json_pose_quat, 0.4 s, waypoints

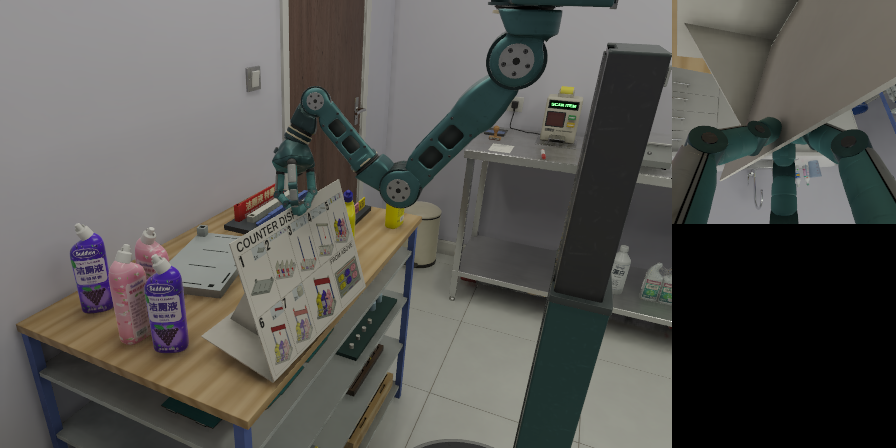R 470 168 296, -34 50 -80, -92 0 39, 0, tips 0 -11 152, 6 3 152, -5 3 151. Base. Camera -42 1054 718, 39 -83 -41, -90 -43 2
{"arm": {"position": [0.470, 0.168, 0.296], "rotation": [0.044, -0.633, 0.706, 0.314], "gripper": 0.000, "thumb": [0.000, -0.011, 0.152], "index": [0.006, 0.003, 0.152], "middle": [-0.005, 0.003, 0.151]}, "base": [0.000, 0.000, 0.000]}

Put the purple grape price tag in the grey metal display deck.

{"arm": {"position": [0.470, 0.316, 0.297], "rotation": [0.045, -0.633, 0.706, 0.315], "gripper": 0.018, "thumb": [0.000, 0.009, 0.140], "index": [-0.018, -0.011, 0.132], "middle": [0.018, -0.011, 0.132]}}
